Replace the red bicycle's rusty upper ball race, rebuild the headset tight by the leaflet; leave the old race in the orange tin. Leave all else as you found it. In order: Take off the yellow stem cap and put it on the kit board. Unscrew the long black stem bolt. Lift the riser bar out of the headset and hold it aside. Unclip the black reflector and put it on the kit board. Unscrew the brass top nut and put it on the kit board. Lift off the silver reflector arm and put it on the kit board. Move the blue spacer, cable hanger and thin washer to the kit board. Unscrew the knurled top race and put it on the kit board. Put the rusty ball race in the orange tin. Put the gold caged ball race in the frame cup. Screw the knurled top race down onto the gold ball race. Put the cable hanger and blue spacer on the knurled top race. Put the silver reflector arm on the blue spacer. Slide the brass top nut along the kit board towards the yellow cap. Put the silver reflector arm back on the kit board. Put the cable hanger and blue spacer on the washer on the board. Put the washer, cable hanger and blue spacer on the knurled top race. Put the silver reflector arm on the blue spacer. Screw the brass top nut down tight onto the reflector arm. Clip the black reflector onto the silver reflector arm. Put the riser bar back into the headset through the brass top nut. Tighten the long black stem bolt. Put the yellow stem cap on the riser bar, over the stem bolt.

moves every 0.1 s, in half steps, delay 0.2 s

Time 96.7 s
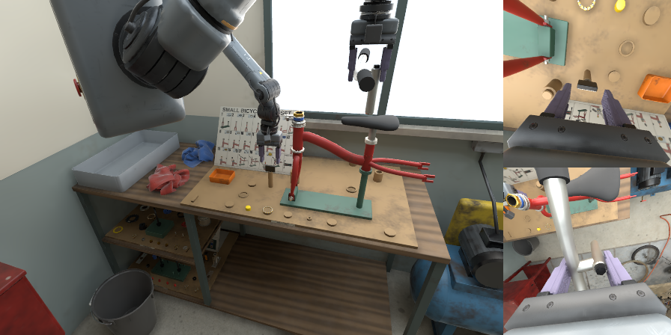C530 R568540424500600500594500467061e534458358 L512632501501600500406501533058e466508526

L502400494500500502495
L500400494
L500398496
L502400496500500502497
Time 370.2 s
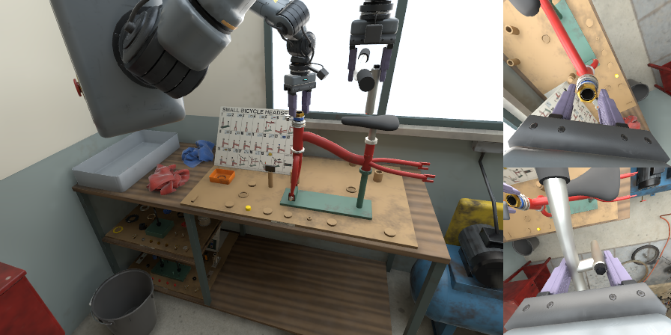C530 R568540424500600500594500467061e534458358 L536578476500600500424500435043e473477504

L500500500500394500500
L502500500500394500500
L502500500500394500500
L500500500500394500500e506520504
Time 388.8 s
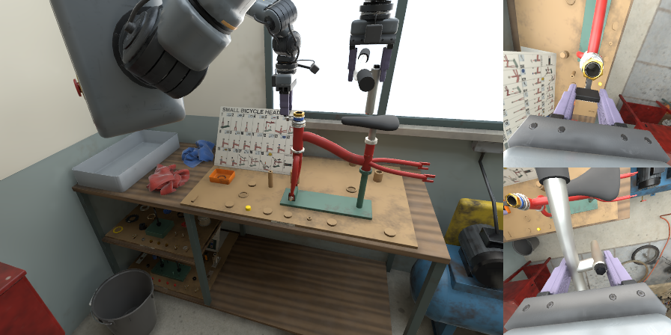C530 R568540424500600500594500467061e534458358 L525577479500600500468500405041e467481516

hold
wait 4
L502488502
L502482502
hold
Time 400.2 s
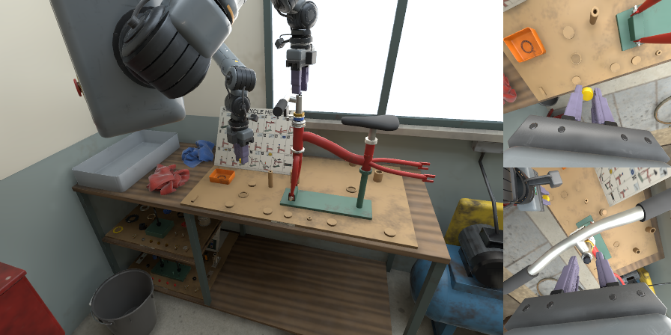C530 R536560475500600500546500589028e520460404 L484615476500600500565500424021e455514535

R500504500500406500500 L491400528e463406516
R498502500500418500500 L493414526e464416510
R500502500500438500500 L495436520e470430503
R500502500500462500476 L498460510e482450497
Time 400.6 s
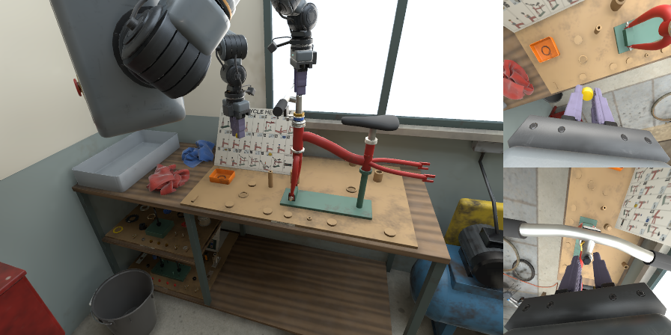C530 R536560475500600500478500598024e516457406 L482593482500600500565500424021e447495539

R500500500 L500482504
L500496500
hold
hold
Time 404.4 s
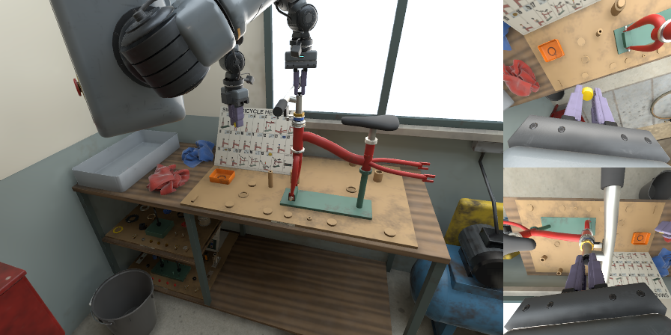C530 R536561475500600500401500513021e531473403 L482588483500600500565500424021e445489539

R500500500500492500500
R500500500500456500500
R500500500500416500500e484478503
R500500500500396500500
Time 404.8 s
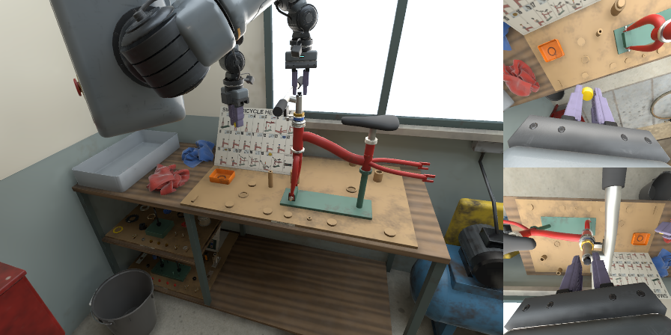C530 R536561475500600500400500507022e531472403 L482588483500600500565500424021e445489539

R500498500500394500500
R500500500500394498500e478472503
R500500500500394498500
R500500500500394500500
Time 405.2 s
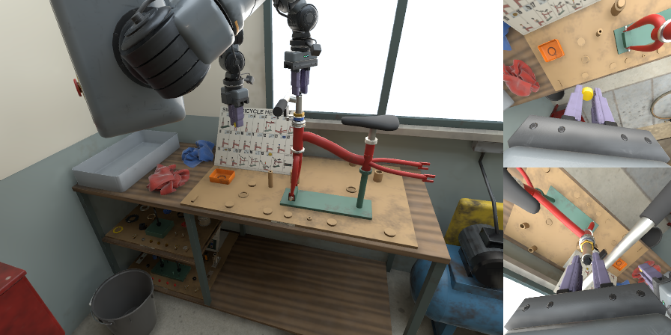C530 R536561475500600500424500435022e526466403 L482588483500600500565500424021e445489539

R500500500500394500500e476474503
R500500500500394500500
R500498500500396500500e486486501
R500498500500396500500e500498498
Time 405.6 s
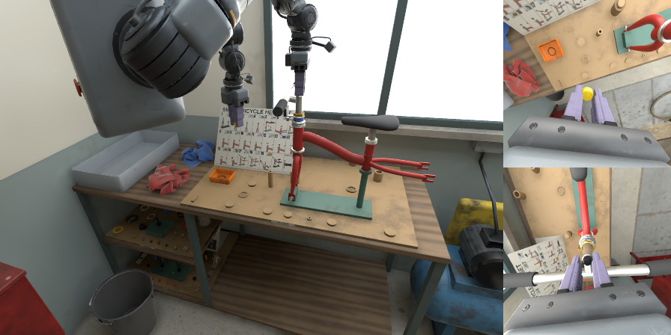C530 R536561475500600500494500400022e521461404 L482588483500600500565500424021e445489539

R500500500500394500500e502502498
R500500500500394500500e500500498
R500500500500394500500e498498500
R500500500500394500500e500500500
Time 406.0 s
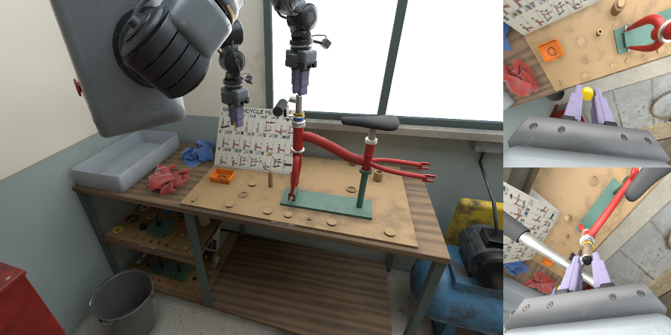C530 R536561475500600500567500426022e521461404 L482588483500600500565500424021e445489539

R500500500500394500500e502500498
R500500500500394500500e500500498
R500500500500394500500e498498500
R500500500500394500500e500500500
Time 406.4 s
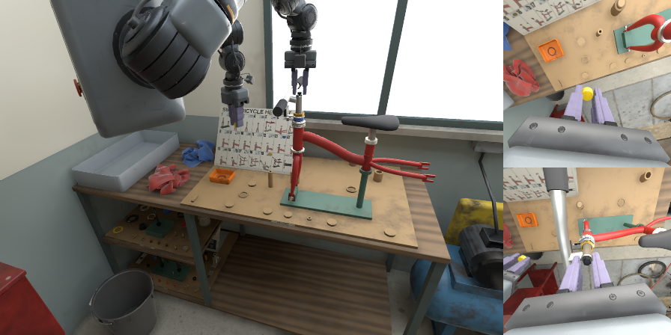C530 R536561475500600500600500498022e521461404 L482588483500600500565500424021e445489539

R500498500500394500500e502500498
R500500500500394500500e500500500
R500500500500396500500e498498500
R500500500500396500500
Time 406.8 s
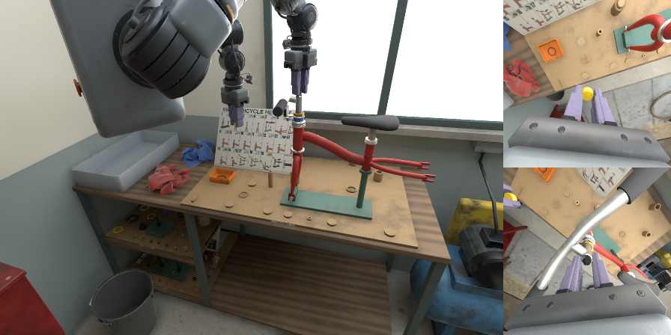C530 R536560475500600500571500571022e521460404 L482588483500600500565500424021e445489539

R500500500500394500500
R500500500500392500500
R500500500500402500500
R500498500500440500500
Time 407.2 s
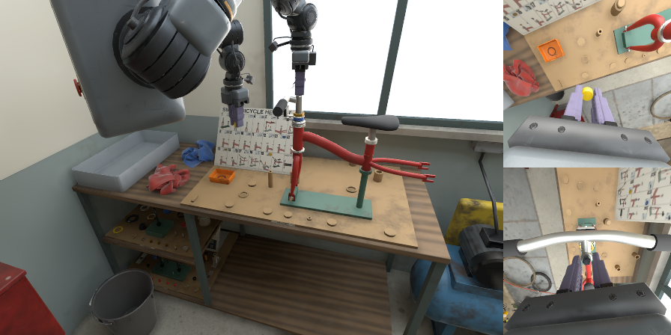C530 R536561475500600500498500600022e516457406 L482588483500600500565500424021e445489539

R500498500500478500500
hold
R500502500500500500478
hold
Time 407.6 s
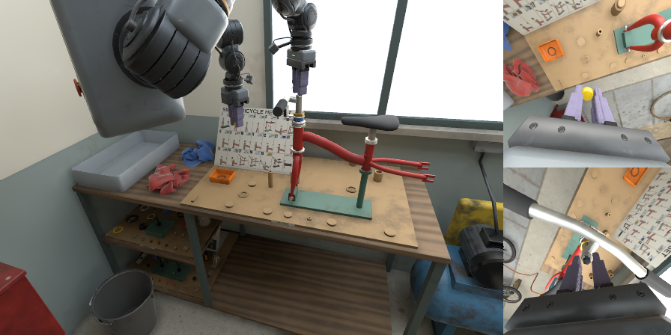C530 R536560475500600500461500592022e514456406 L482588483500600500565500424021e445489539

R500500500
hold
hold
hold
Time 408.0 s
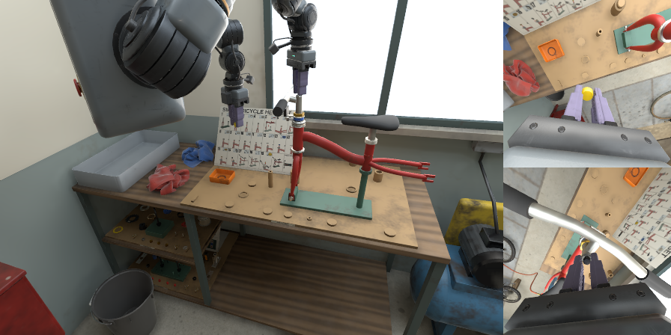C530 R536561475500600500461500592011e514456406 L482588483500600500565500424021e445489539

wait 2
R500500500500516500500
R500500500500536500500
R500500500500566500500
R500500500500590500500
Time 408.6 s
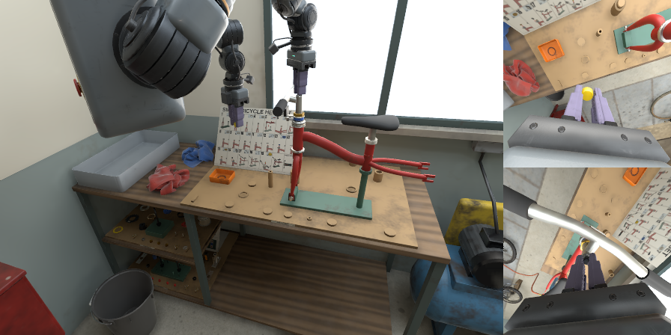C530 R536561475500600500470500595011e515456406 L482588483500600500565500424021e445489539

R500500500500600500500
R500500502500602500500
R500500502502602500500
R500500502502604500500
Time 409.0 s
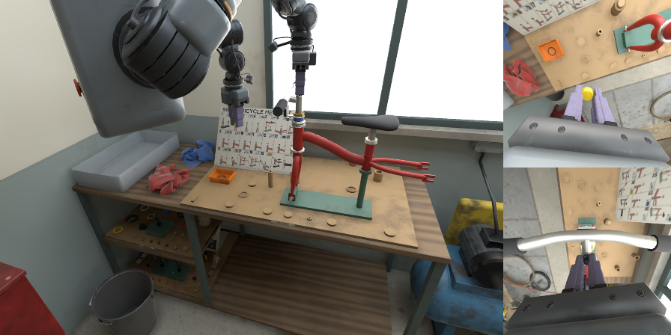C530 R536561475500600500536500593011e521461404 L482588483500600500565500424021e445489539

R500500502500604500500
R500500502500602500500
R500500502502602500500
R500500502502602500500
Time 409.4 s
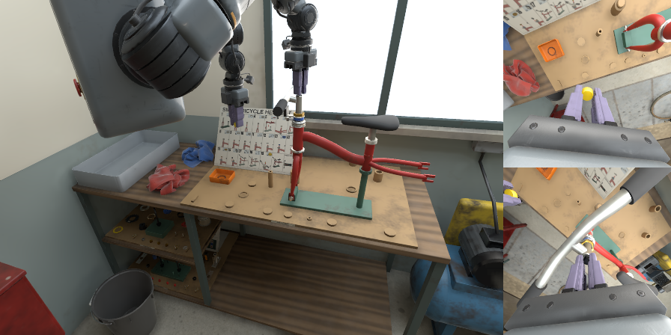C530 R536561475500600500591500541011e526466403 L482588483500600500565500424021e445489539

R500500502500604500500
R500500502500604500500
R502500502502602500500e512516499
R502500502502602500500e504504498
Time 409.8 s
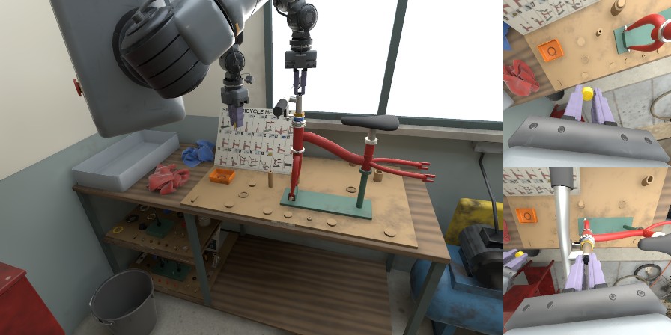C530 R536561475500600500593500464011e531472403 L482588483500600500565500424021e445489539

R502500502500604500500e498498500
R502500502500604500500e500502500
R502500502500602500500e502502500
R502500502500602500500e502502500
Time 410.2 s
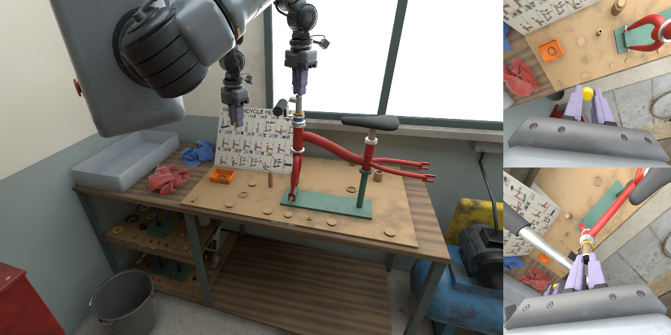C530 R535561475500600500541500409011e531473403 L482588483500600500565500424021e445489539

R502500500500604500500e498498500
R502500500500604500500e498498500
R502500500500602500500e498498500
R502500500500602500500e498496500
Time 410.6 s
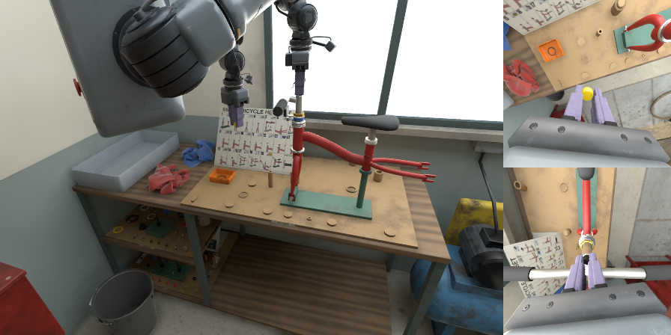C530 R535561475500600500465500406011e531473403 L482588483500600500565500424021e445489539

R502500500500604500500e500500502
R502500500500604500500e502502502
R502500500500602500500e502504500
R502500500500596500511e498496500
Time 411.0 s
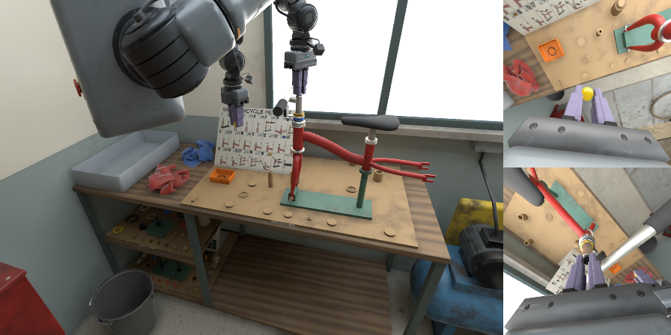C530 R536561475500600500409500459011e531473403 L482588483500600500565500424021e445489539

R500500500500560500500
hold
R500500500500502500500
R500500500500492500500
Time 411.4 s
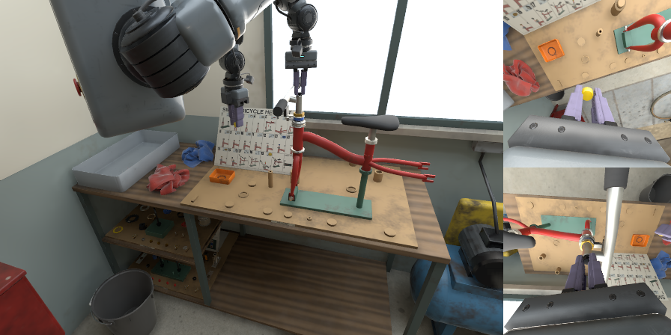C530 R536561475500600500401500513018e531473403 L482588483500600500565500424021e445489539

R500500500500456500500e488484501
R500500500500416500500
R500500500500396500500
R500500500500394500500
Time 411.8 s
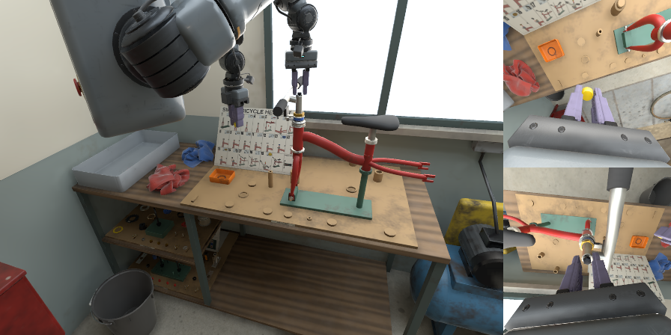C530 R536561475500600500400500490022e529470403 L482588483500600500565500424021e445489539

R500500500500394500500e478472503
R500500498500394500500
R500498500500394498500
R500500500500394498500
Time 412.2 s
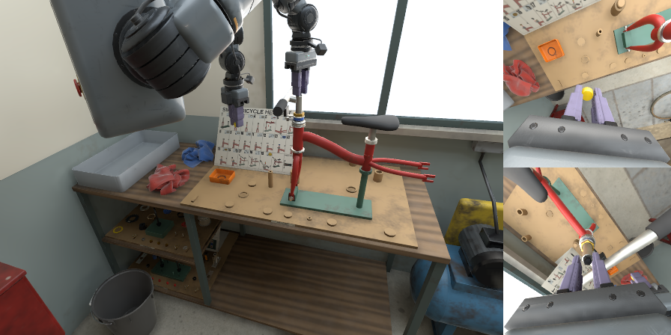C530 R536561475500600500438500421022e525464403 L482588483500600500565500424021e445489539

R498500500500394500500
R500500500500394500500e488488501
R500498500500394500500e496496500
R500500500500396500500e502502498
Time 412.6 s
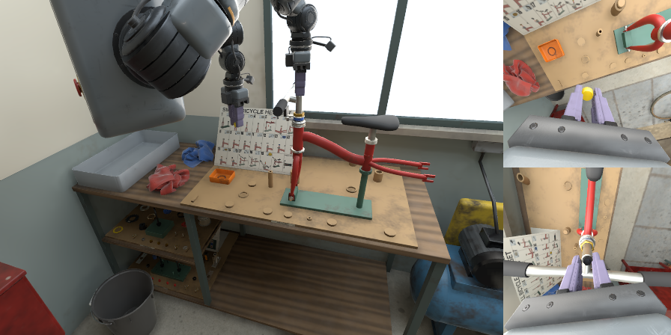C530 R536561475500600500514500401022e521461404 L482588483500600500565500424021e445489539

R500500500500396500500e502502498
R500500500500394500500e500498500
R500500500500394500500e498498500
R500500500500394500500e500500500
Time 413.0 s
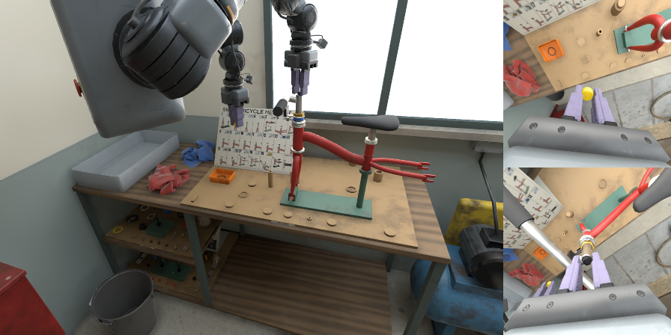C530 R536561475500600500581500441022e521461404 L482588483500600500565500424021e445489539

R500500500500394500500e502502500
R500500500500394500500e500500500
R500502500500394500500e500500500
R500500500500394500500e500500500
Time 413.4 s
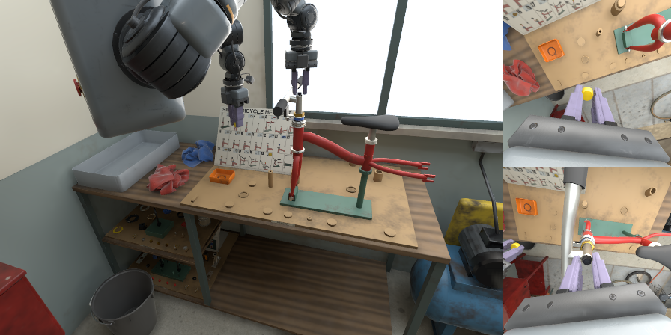C530 R536561475500600500598500518022e521461404 L482588483500600500565500424021e445489539

R500500500500394500500e502500500
R500500500500394500500e500500500
R500500500500394500500e498498500
R500500500500394500500
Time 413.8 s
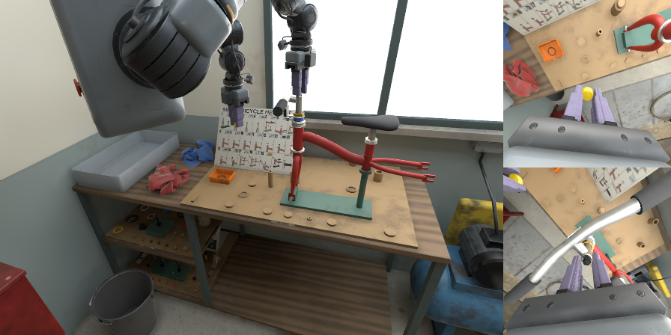C530 R536561475500600500555500583022e521460404 L482588483500600500565500424021e445489539

R500500500500394500500
R500500500500402500500
R500500500500438500500
hold
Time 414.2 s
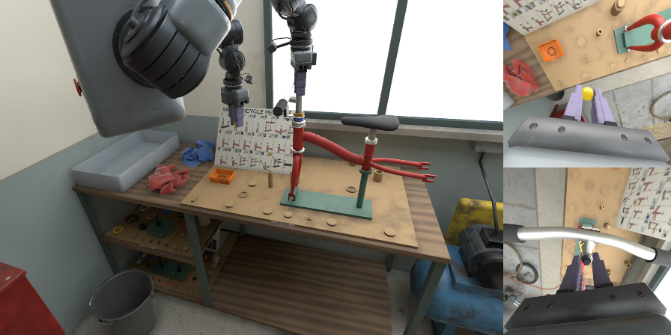C530 R536561475500600500479500598022e517457406 L482588483500600500565500424021e445489539

hold
R500498500500500500478
hold
R500500500
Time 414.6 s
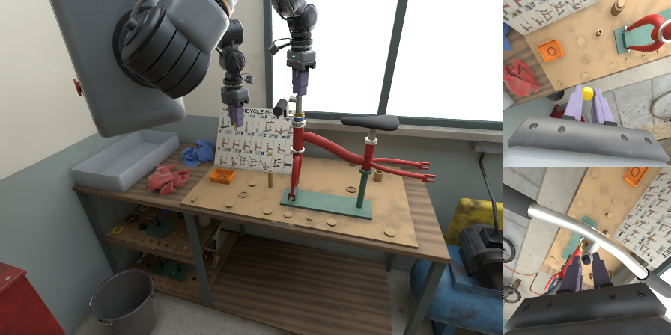C530 R536561475500600500462500592022e516457406 L482588483500600500565500424021e445489539

hold
hold
hold
hold
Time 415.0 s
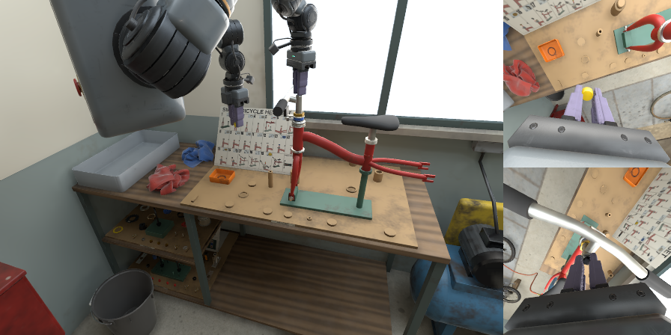C530 R536561475500600500461500592011e516457406 L482588483500600500565500424021e445489539

hold
R500500500500516500500
R500500500500536500500
R500500500500564500500
R500500500500590500500
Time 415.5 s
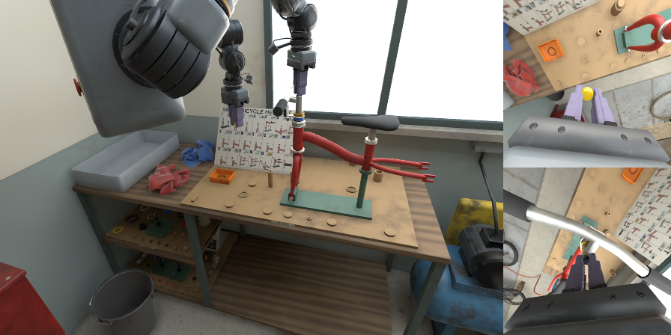C530 R536561475500600500474500597011e517457405 L482588483500600500565500424021e445489539

R500500500500602500500
R500500500500602500500
R500500500500602500500
R500500502500604500500
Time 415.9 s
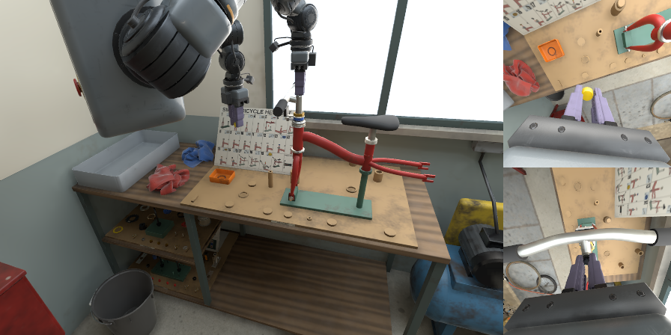C530 R536561475500600500544500590011e522462404 L482588483500600500565500424021e445489539

R500500502500604500500
R500500502502602500500
R500500502502602500500
R500500502500602500500
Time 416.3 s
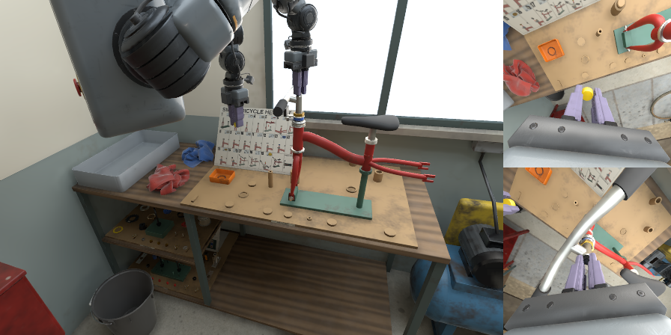C530 R536561475500600500595500532011e528468403 L482588483500600500565500424021e445489539

R500500502500602500500
R500500502500604500500e512518499
R502500502500604500500e504506498
R502500502502602500500e500498498
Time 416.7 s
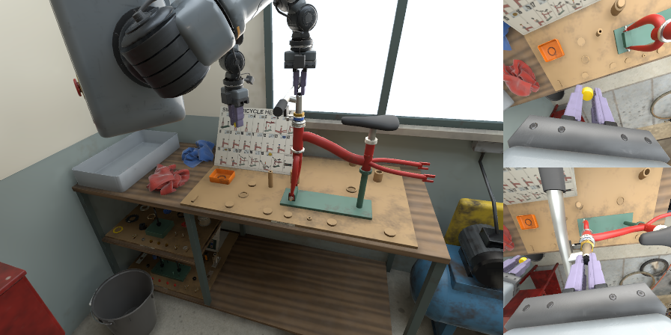C530 R536561475500600500590500456011e531473403 L482588483500600500565500424021e445489539

R502500502500602500500e500500498
R502500502500602500500e500502500
R502500500500604500500e502504500
R502500500500604500500e500498500
